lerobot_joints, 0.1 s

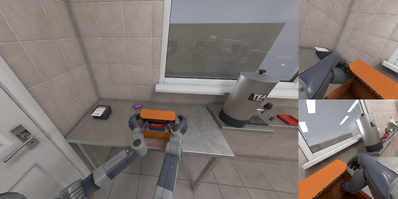R joints -81 50 98 94 -60 -2 73, 612 -113 146, 89 28 -35, 39 -87 30, 54, tips 15 12 124, 21 81 125, 4 81 125, -12 82 122, -27 84 109. L joints 34 30 -78 95 -49 -67 140, 613 117 145, 89 -28 -36, -40 -87 -30, 0, tips 17 -41 125, 21 -58 126, 4 -52 125, -12 -51 121, -27 -50 109. Torso joints 566. Base. Camera 121 10 626, 82 8 -56, 10 -100 0
{"right_j1.pos": -81.4, "right_j2.pos": 50.4, "right_j3.pos": 97.9, "right_j4.pos": 94.3, "right_j5.pos": -60.4, "right_j6.pos": -2.4, "right_j7.pos": 73.5, "right_grip.pos": 57, "right_thumb_x.pos": 15.0, "right_thumb_y.pos": 12.1, "right_thumb_z.pos": 124.4, "right_index_x.pos": 21.3, "right_index_y.pos": 81.3, "right_index_z.pos": 125.4, "right_middle_x.pos": 3.7, "right_middle_y.pos": 81.4, "right_middle_z.pos": 125.0, "right_ring_x.pos": -12.4, "right_ring_y.pos": 81.9, "right_ring_z.pos": 121.7, "right_little_x.pos": -27.1, "right_little_y.pos": 83.6, "right_little_z.pos": 109.5, "left_j1.pos": 33.6, "left_j2.pos": 30.4, "left_j3.pos": -78.2, "left_j4.pos": 94.5, "left_j5.pos": -49.0, "left_j6.pos": -67.4, "left_j7.pos": 139.6, "left_grip.pos": 0, "left_thumb_x.pos": 16.9, "left_thumb_y.pos": -41.5, "left_thumb_z.pos": 124.9, "left_index_x.pos": 21.5, "left_index_y.pos": -57.8, "left_index_z.pos": 125.9, "left_middle_x.pos": 3.8, "left_middle_y.pos": -51.6, "left_middle_z.pos": 125.1, "left_ring_x.pos": -11.8, "left_ring_y.pos": -51.1, "left_ring_z.pos": 120.8, "left_little_x.pos": -27.2, "left_little_y.pos": -50.3, "left_little_z.pos": 109.4, "t1.pos": 565.8, "forward.pos": 0.0, "left.pos": 0.0, "turn_left.pos": 0.0}

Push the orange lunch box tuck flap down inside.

{"right_j1.pos": -81.6, "right_j2.pos": 50.7, "right_j3.pos": 98.3, "right_j4.pos": 94.4, "right_j5.pos": -60.5, "right_j6.pos": -2.1, "right_j7.pos": 73.4, "right_grip.pos": 56, "right_thumb_x.pos": 15.0, "right_thumb_y.pos": 12.2, "right_thumb_z.pos": 124.4, "right_index_x.pos": 21.4, "right_index_y.pos": 81.4, "right_index_z.pos": 125.5, "right_middle_x.pos": 3.8, "right_middle_y.pos": 81.1, "right_middle_z.pos": 125.8, "right_ring_x.pos": -12.4, "right_ring_y.pos": 82.1, "right_ring_z.pos": 121.7, "right_little_x.pos": -27.1, "right_little_y.pos": 83.5, "right_little_z.pos": 109.5, "left_j1.pos": 33.8, "left_j2.pos": 30.5, "left_j3.pos": -78.4, "left_j4.pos": 94.4, "left_j5.pos": -48.9, "left_j6.pos": -67.0, "left_j7.pos": 139.6, "left_grip.pos": 0, "left_thumb_x.pos": 12.0, "left_thumb_y.pos": -53.9, "left_thumb_z.pos": 120.4, "left_index_x.pos": 20.8, "left_index_y.pos": -46.5, "left_index_z.pos": 121.8, "left_middle_x.pos": 4.4, "left_middle_y.pos": -47.4, "left_middle_z.pos": 122.9, "left_ring_x.pos": -11.8, "left_ring_y.pos": -51.0, "left_ring_z.pos": 120.7, "left_little_x.pos": -27.2, "left_little_y.pos": -50.2, "left_little_z.pos": 109.4, "t1.pos": 565.7, "forward.pos": 0.1, "left.pos": 0.0, "turn_left.pos": 0.0}
